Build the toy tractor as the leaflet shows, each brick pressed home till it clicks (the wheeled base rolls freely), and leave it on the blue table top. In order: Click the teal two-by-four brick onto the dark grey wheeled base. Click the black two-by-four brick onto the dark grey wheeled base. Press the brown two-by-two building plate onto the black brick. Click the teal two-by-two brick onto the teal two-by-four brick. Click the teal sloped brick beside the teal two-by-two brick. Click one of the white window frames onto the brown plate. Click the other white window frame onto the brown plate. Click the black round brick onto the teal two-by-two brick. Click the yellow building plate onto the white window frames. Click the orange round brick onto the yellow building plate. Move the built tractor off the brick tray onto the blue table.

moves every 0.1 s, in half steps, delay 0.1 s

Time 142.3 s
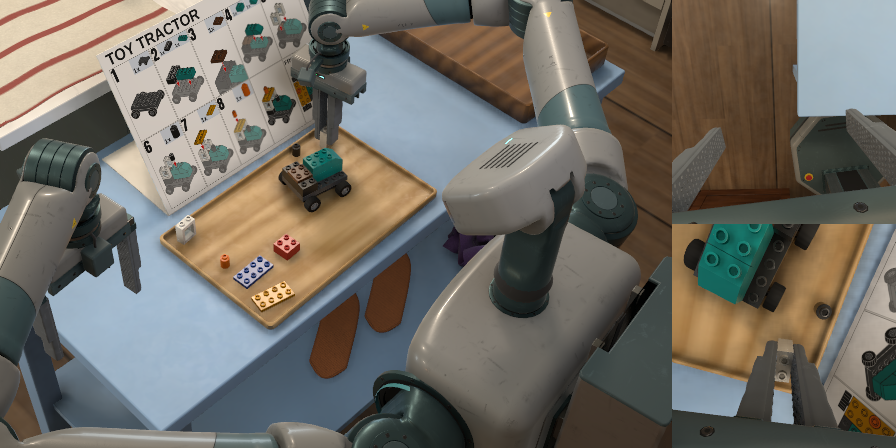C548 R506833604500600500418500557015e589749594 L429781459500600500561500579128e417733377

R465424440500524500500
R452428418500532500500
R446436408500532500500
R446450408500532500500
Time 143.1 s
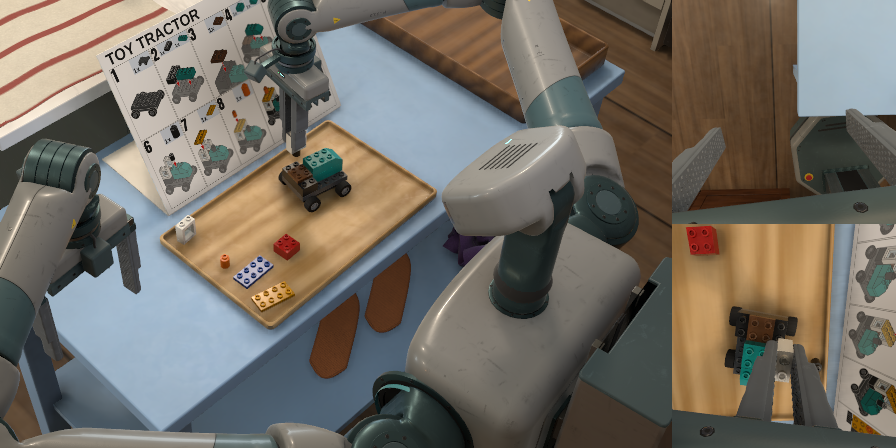C548 R491814579501600500440500580015e575736590 L429781458500600500561500579128e417733377

hold
hold
hold
hold
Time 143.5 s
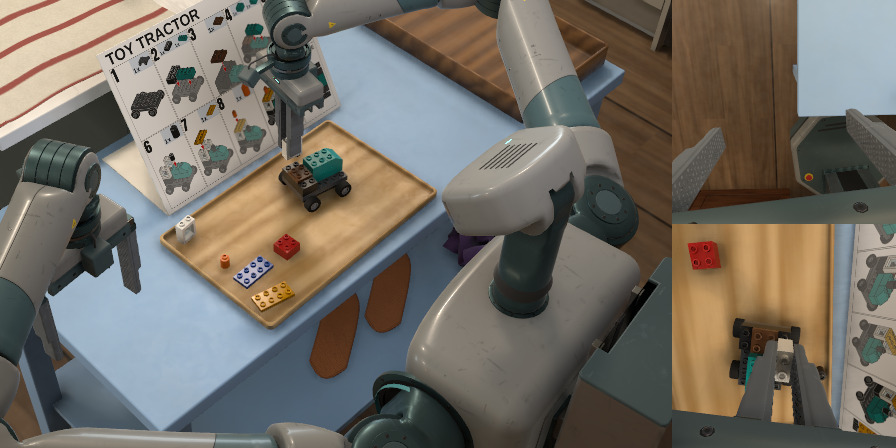C548 R490815576501600500442501581015e573735590 L429781459500600500561500579128e417733377

hold
R500516500
R500530500500502500500
R500532498
R500520498
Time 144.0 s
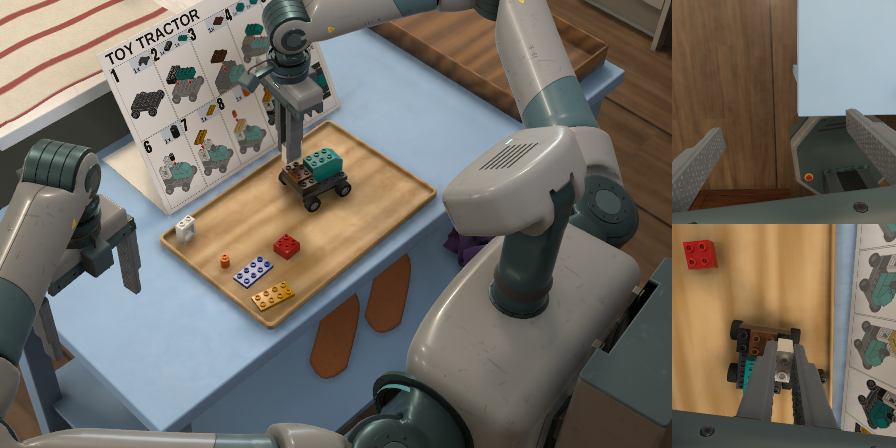C548 R490818577501600500442501582015e572736590 L429781458500600500561500579128e417733377

R501510496
R502504499
R502504499
R502504499
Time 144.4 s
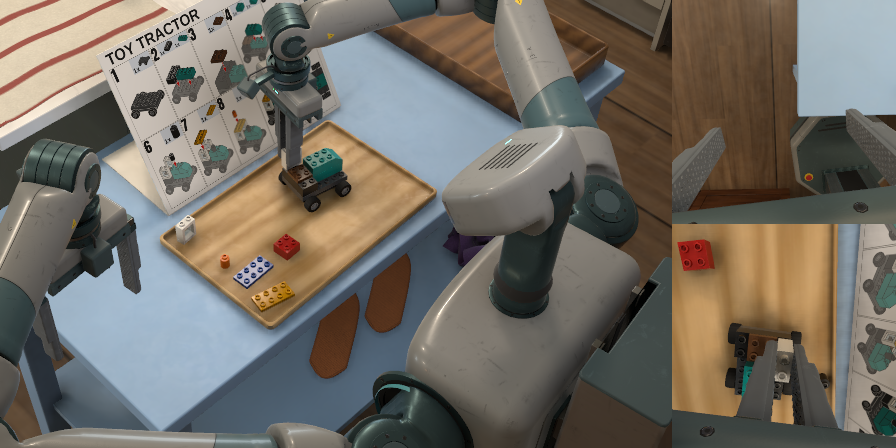C548 R489821576501600500442501582015e572738590 L429781458500600500561500579128e417733377

R502504499
R502504499
hold
hold
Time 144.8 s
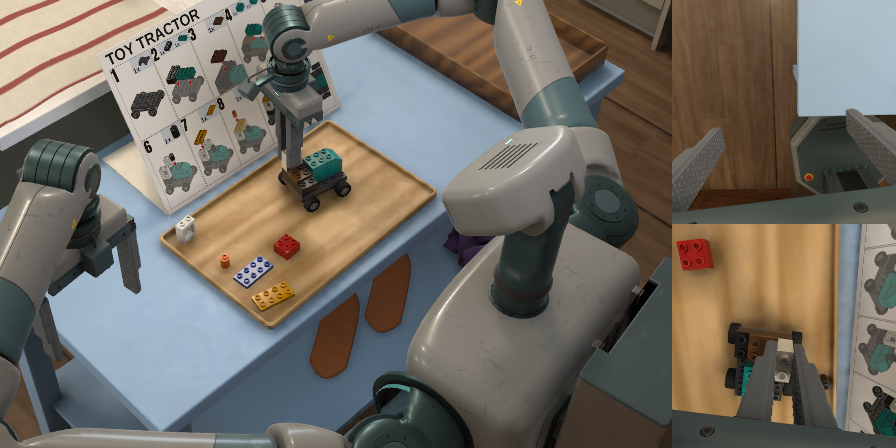C548 R490822576501600500442501582015e572738590 L429781458500600500561500579128e417733377

R500508500
R500514500
R502514500
R502510500
hold
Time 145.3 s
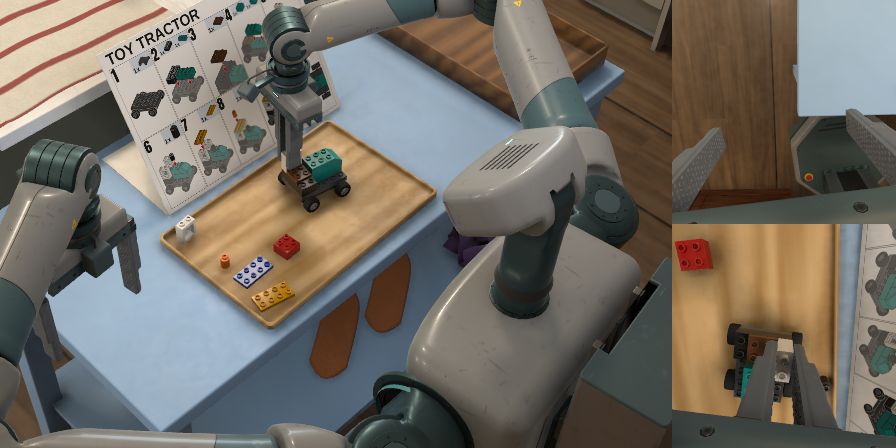C548 R489822576501600500442501582015e572739590 L429781458500600500561500579128e417733377

hold
hold
R502508500
R502504500
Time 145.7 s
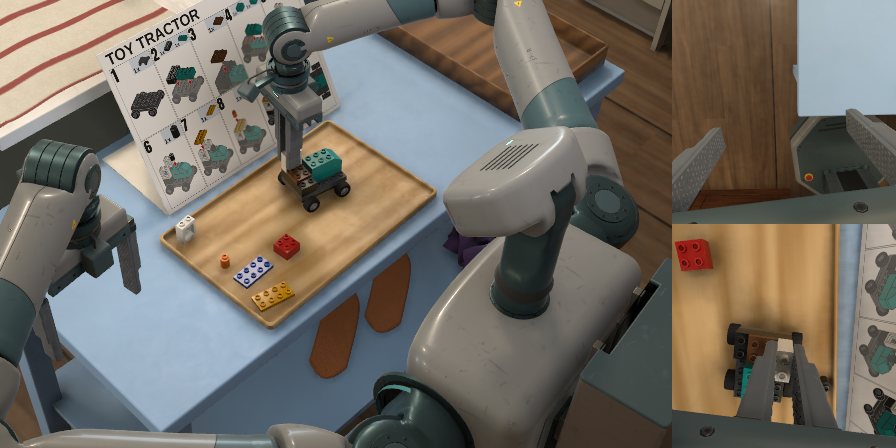C548 R489822576501600499442501582015e572739591 L429781458500600500561500579128e417733377

R502498500502500500510
R502496500502500500507
hold
R502496499
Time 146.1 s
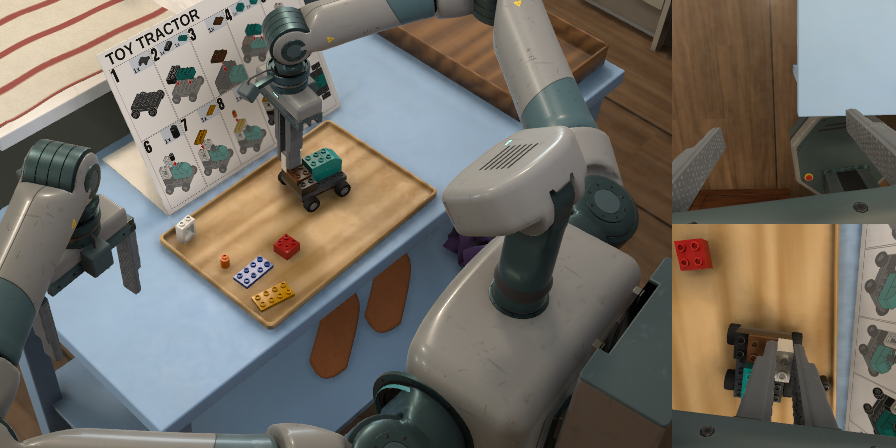C548 R489822576501600500442500582015e572739590 L429781459500600500561500579128e417733377

hold
hold
R499498496500498500504
R481492485500496500500
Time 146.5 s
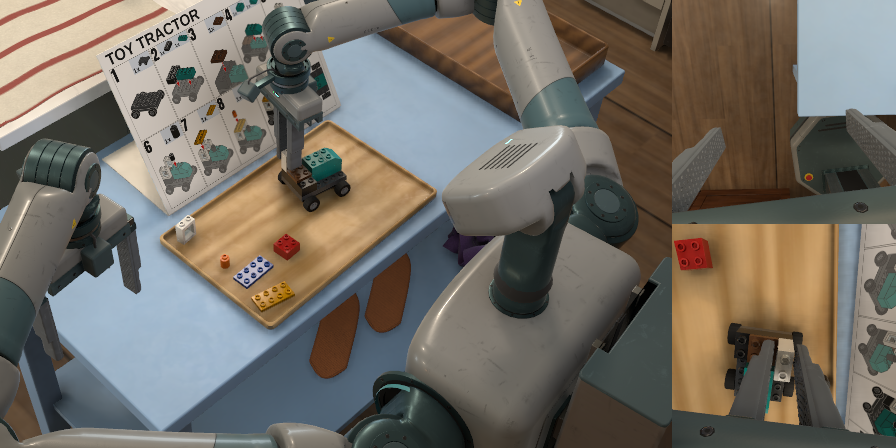C548 R489822576500600500442500582022e572739590 L429781458500600500561500579128e417733377

R458486469500490500500
R432484450500486500500e423492479
R413488437500482500500e404492470
R402494428500480500500e392492461
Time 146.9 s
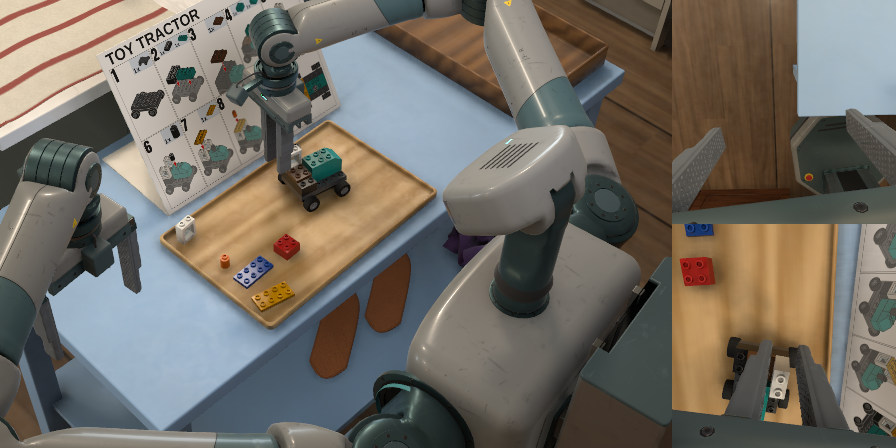C548 R483820572501600500438500579026e565738589 L429781459500600500561500579128e417733377

R401498426500478502500
R400502428500478502500
R402504428500478502500
R406510431500480502500
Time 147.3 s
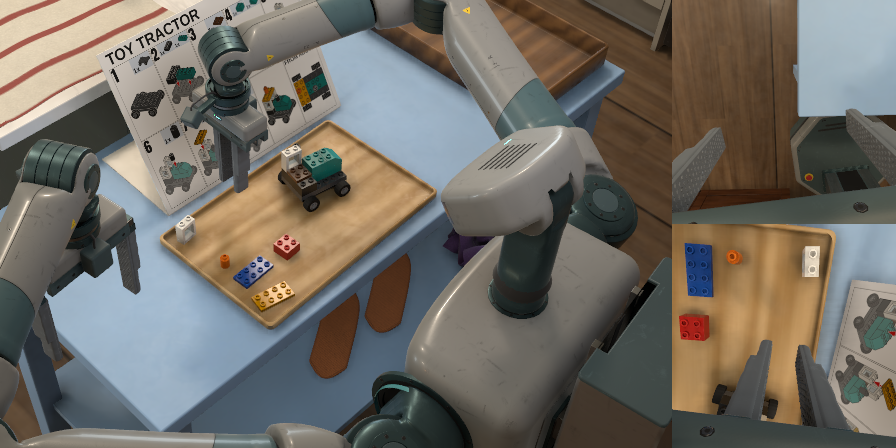C548 R465820559501600500428501570026e545737581 L429781458500600500561500579128e417733377

R414514438500482502500
R437520454500486502500
R460520470501490502500
R483514485
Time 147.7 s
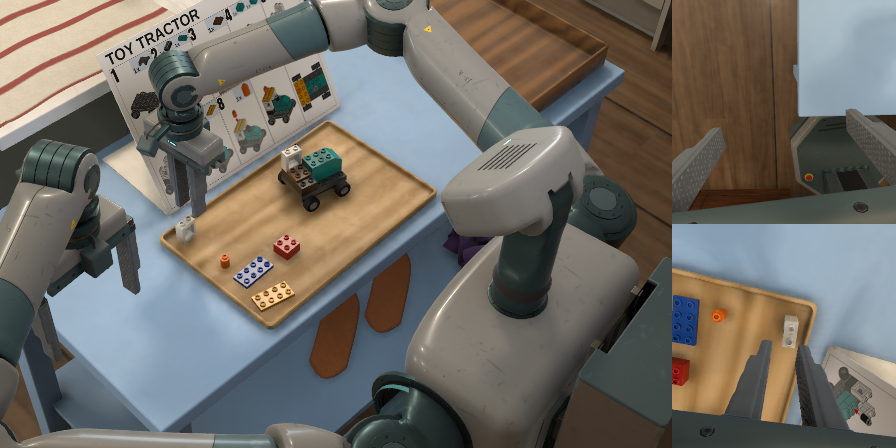C548 R449823547501600499420501561026e529741571 L429781458500600500561500579128e417733377

R495506495
hold
hold
hold
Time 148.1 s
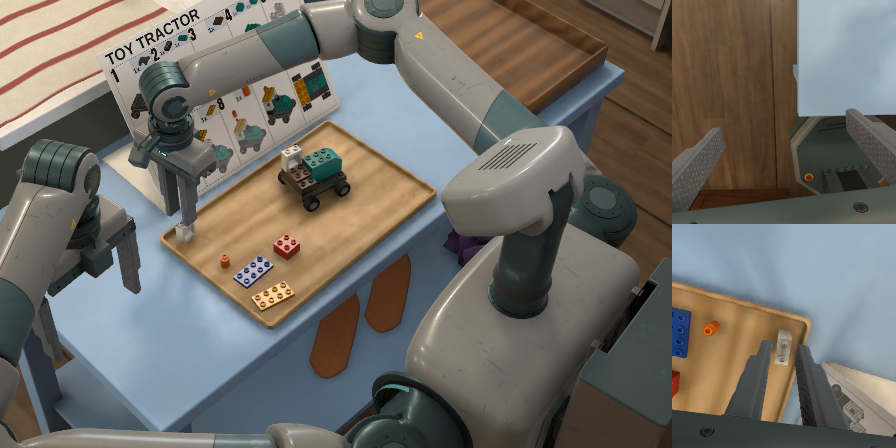C548 R446825545500600500419500559026e526742570 L429781458500600500561500579128e417733377

hold
R503498503
hold
hold
R504498501
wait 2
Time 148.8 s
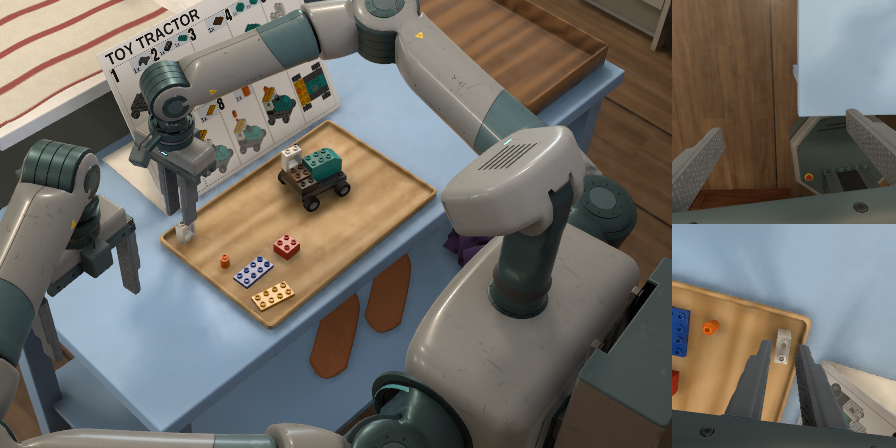C548 R446825545500600500419500559026e527742570 L429781458500600500561500579128e417733377

hold
R502504499
R502514499500502500500
R502538499
R502554500
R502550500e490528498
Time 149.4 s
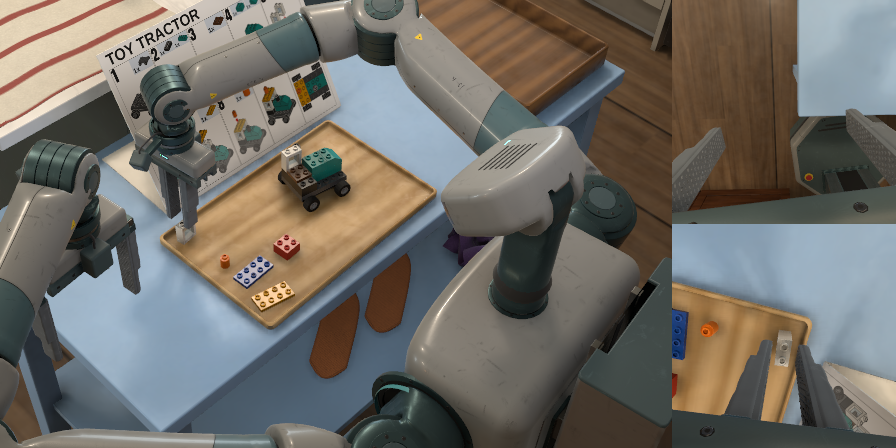C548 R446828545500600500420500560026e526743570 L429781458500600500561500579128e417733377

R504530501
R502510500
hold
hold
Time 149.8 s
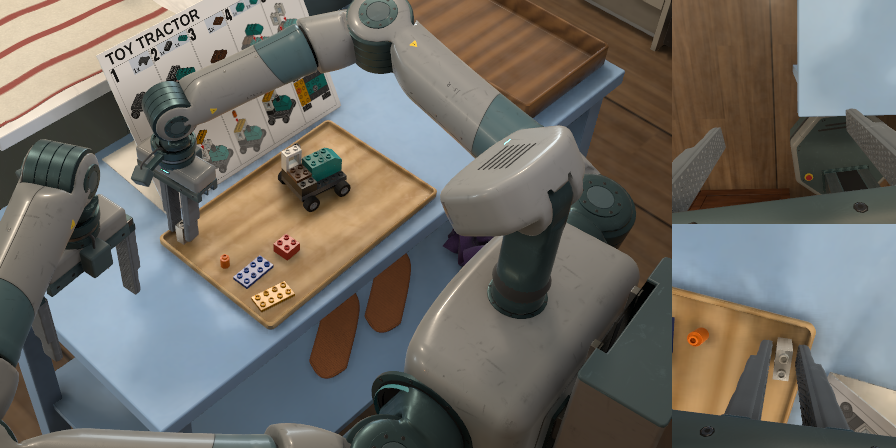C548 R446835545500600500420500560026e525747570 L429781458500600500561500579128e417733377

hold
R502500500500500500474
hold
R504498499
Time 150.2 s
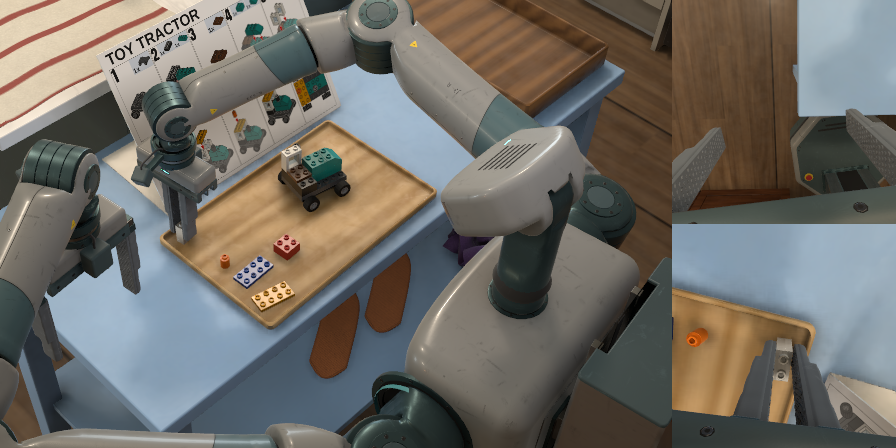C548 R446835545500600500420500560015e525747570 L429781458500600500561500579128e417733377

hold
R504494501
R502474500
R508450502
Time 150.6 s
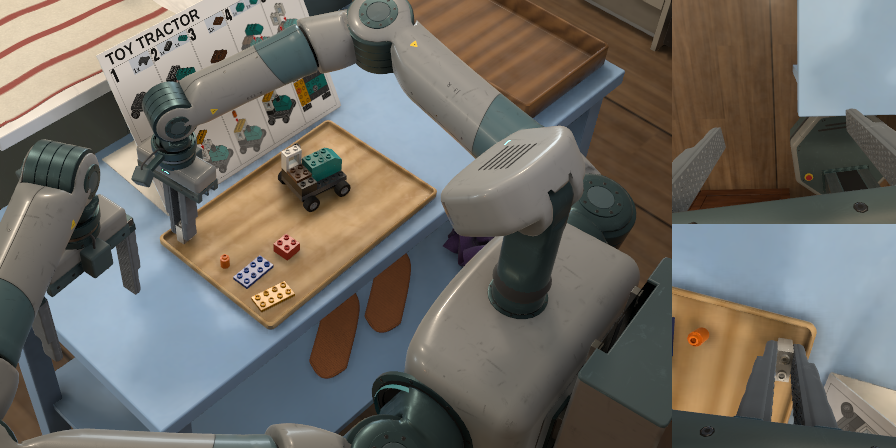C548 R446835545500600500420500560015e525747570 L429781458500600500561500579128e417733377

R536436513500506500500
R569434528500514500500
R596440538498518500500
R607444543498518500500e597462549
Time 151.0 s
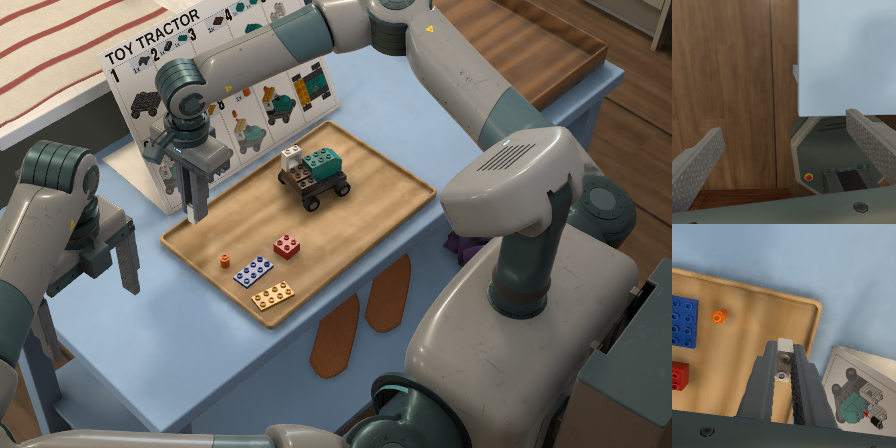C548 R454824549500600501423499564015e532741573 L429781458500600500561500579128e417733377

R611450544499518498500e601462543
R611454544499520498500
R611458542499520498500
R611460542500520498500
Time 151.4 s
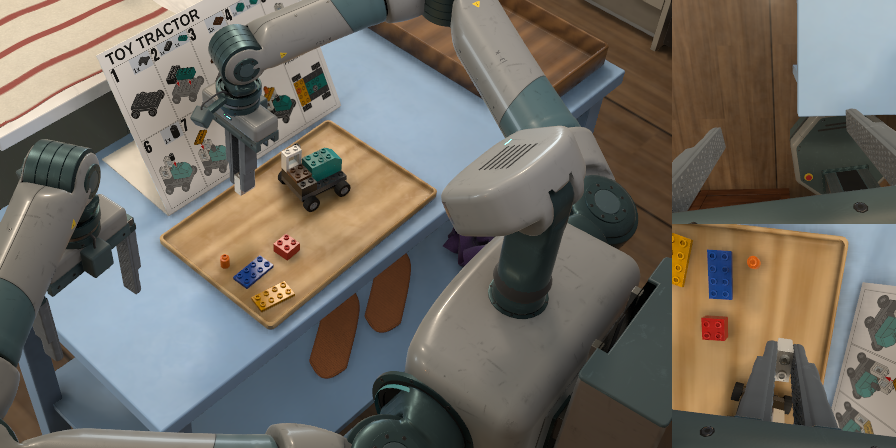C548 R473815557500600500431500573015e551733582 L429781458500600500561500579128e417733377

R607466543500518498500
R600474539500516498500
R577488529499512498500
R553500519499510498500
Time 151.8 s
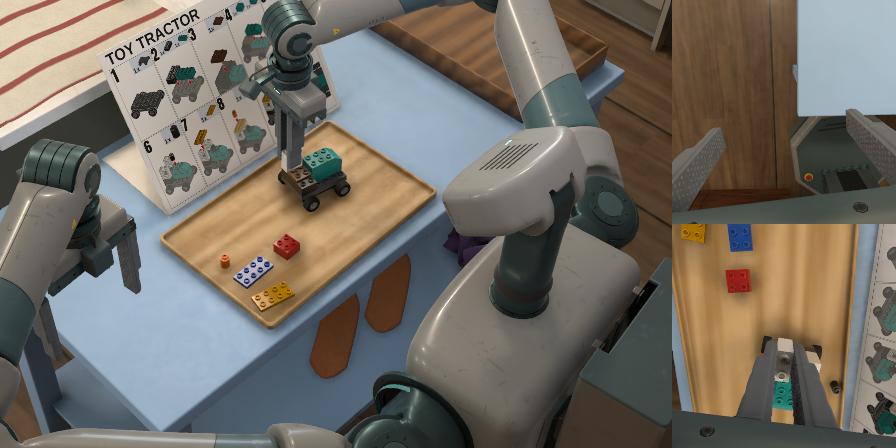C548 R492809565500600500440500580015e571731588 L429781458500600500561500579128e417733377

R529504509
hold
hold
hold
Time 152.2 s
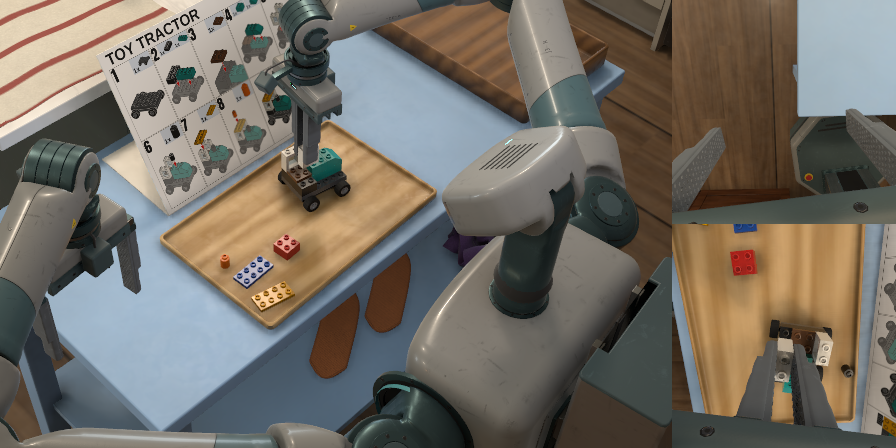C548 R497810567501600500442501582015e578732590 L429781459500600500561500579128e417733377

hold
hold
hold
R500500498
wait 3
R500516498e494504500
R500534498500498502500e491512502
R500548500
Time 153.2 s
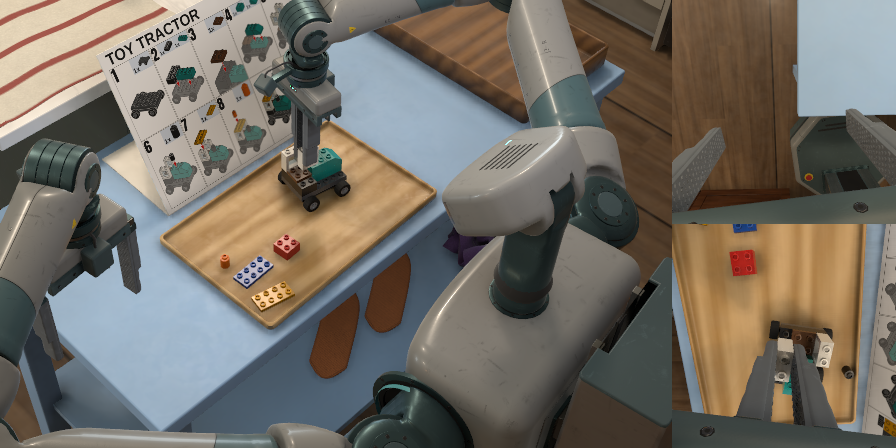C548 R497812566501600500442501582015e578732590 L429781458500600500561500579128e417733377

R500546500
R500534500
R500520498502500500500
R500508498
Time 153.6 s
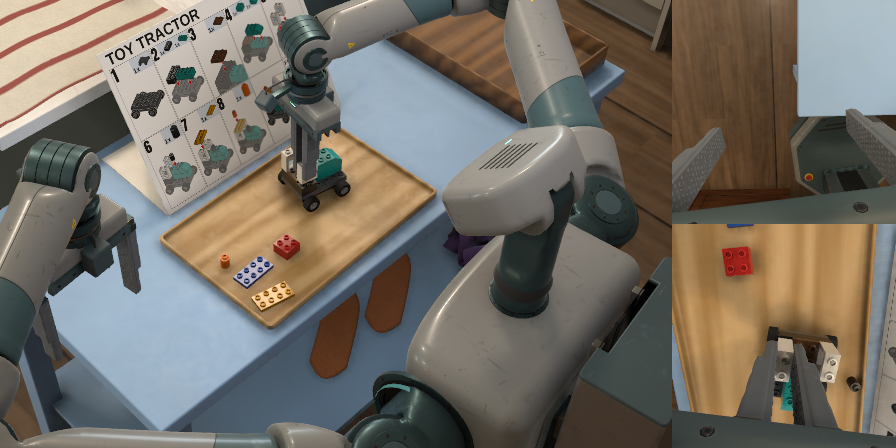C548 R496820567500600499441501581015e577736591 L429781459500600500561500579128e417733377

R502504499
R502504499
R502504500
R500504500
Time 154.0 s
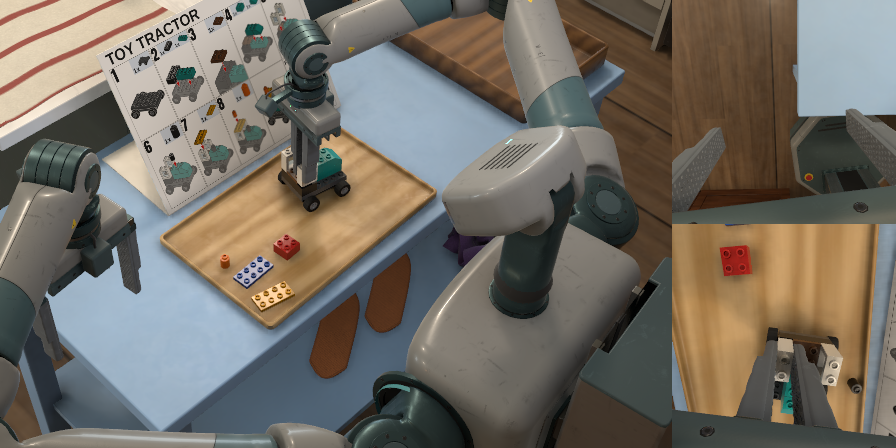C548 R496821567500600500441500581015e576737591 L429781458500600500561500579128e417733377

R500504500
hold
R502502499
hold
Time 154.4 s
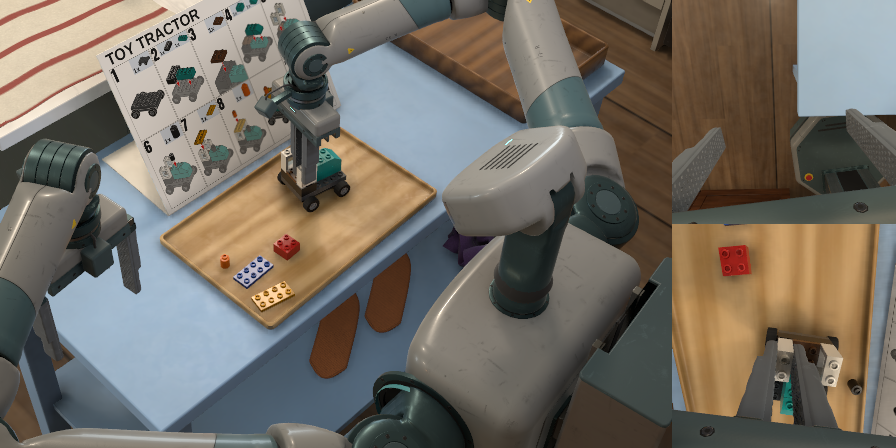C548 R496821567500600500441500581015e576737591 L429781458500600500561500579128e417733377

hold
R502508499
R502514499
R502514499
hold
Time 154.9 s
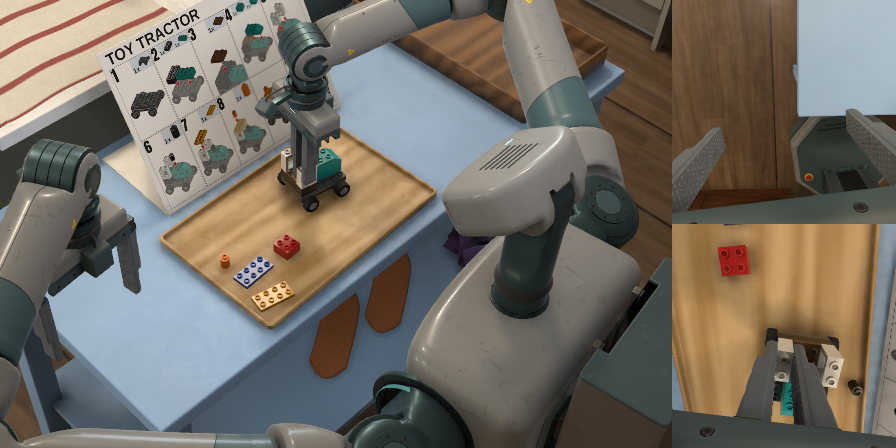C548 R496822567500600500441500581015e576737591 L429781458500600500561500579128e417733377

hold
hold
R504502499
R502498499498500500510
